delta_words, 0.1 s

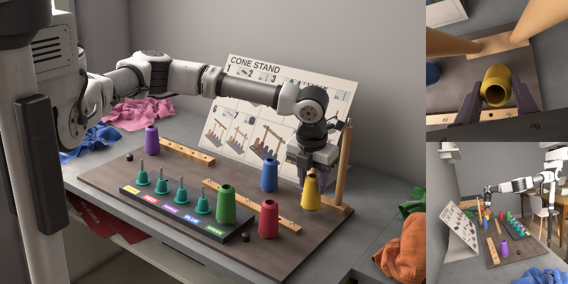R 244 592 1014, 13 98 17, 77 0 -64, 40. Base. Camera 687, 0 43 90, 100 -1 0

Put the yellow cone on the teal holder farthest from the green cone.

R left 51 up 13 away 13 tipaway 0 close 4 B500500500
